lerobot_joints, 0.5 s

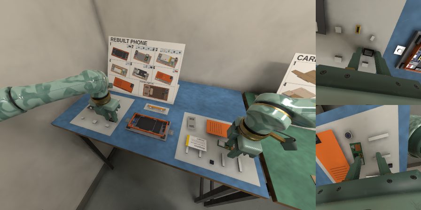R joints 122 53 -126 130 -115 80 -28, 387 -232 37, 0 0 -100, -98 20 0, 38. L joints 84 55 -82 108 113 -106 -104, 478 274 14, 0 0 -100, -17 -99 0, 34. Torso joints 269. Base. Head 8 46. Camera 175 11 453, 69 9 -72, 13 -99 0
{"right_j1.pos": 121.9, "right_j2.pos": 53.3, "right_j3.pos": -125.9, "right_j4.pos": 130.2, "right_j5.pos": -115.0, "right_j6.pos": 80.5, "right_j7.pos": -27.9, "right_grip.pos": 35, "left_j1.pos": 83.6, "left_j2.pos": 55.3, "left_j3.pos": -81.9, "left_j4.pos": 107.8, "left_j5.pos": 112.9, "left_j6.pos": -106.2, "left_j7.pos": -104.1, "left_grip.pos": 31, "t1.pos": 269.3, "forward.pos": 0.0, "left.pos": 0.0, "turn_left.pos": 0.0, "pan.pos": 7.6, "tilt.pos": 45.9}

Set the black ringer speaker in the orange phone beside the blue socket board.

{"right_j1.pos": 121.9, "right_j2.pos": 53.3, "right_j3.pos": -125.9, "right_j4.pos": 130.2, "right_j5.pos": -115.0, "right_j6.pos": 80.5, "right_j7.pos": -27.9, "right_grip.pos": 35, "left_j1.pos": 84.4, "left_j2.pos": 55.4, "left_j3.pos": -81.8, "left_j4.pos": 107.9, "left_j5.pos": 113.9, "left_j6.pos": -106.9, "left_j7.pos": -103.7, "left_grip.pos": 20, "t1.pos": 269.3, "forward.pos": 0.0, "left.pos": 0.0, "turn_left.pos": 0.0, "pan.pos": 7.5, "tilt.pos": 45.9}
